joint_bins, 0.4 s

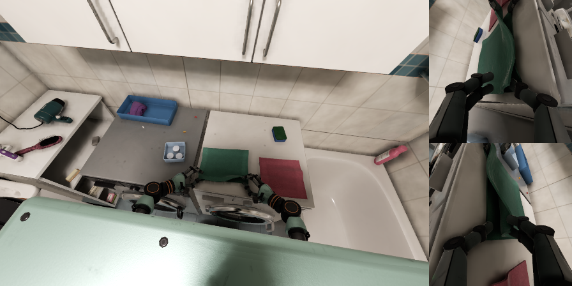R joints -21 5 88 81 -45 -71, 401 -106 883, 59 69 -43, 59 0 81, 23, tips 0 -21 145, 12 18 147, -12 19 146. L joints -22 8 89 86 -44 -73, 397 131 884, 60 -68 -42, -58 -1 -81, 23, tips 0 21 145, 12 -19 146, -12 -19 146. Torso joints 893. Base. Head 9 57. Camera 120 10 1640, 53 8 -84, 15 -99 0

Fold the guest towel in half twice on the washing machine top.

122 142 151 106 120 177 112 128 116 128 128 141 128 128 140 128 122 144 151 105 122 181 131 128 147 127 128 116 128 128 116 128 128 128 128 128 128 128
